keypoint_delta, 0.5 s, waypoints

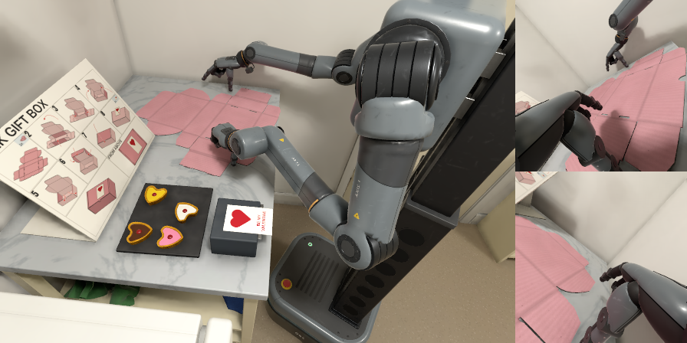R -131 601 1109, -33 94 7, -93 -34 16, 71, tips 17 -13 122, 29 105 124, 6 44 75, -13 40 67. L -67 604 697, -18 94 29, 50 34 -80, 71, tips 17 13 122, 29 -105 123, 6 -44 75, -13 -40 67. Base. Camera 646, 4 71 70, 100 -6 0

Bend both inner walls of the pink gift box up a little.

R503511500496498499505502499t500500500i500501500m500500501r500500501 L501509502497499503501502495t500500500i500500500m500500500r500500501 B500500500
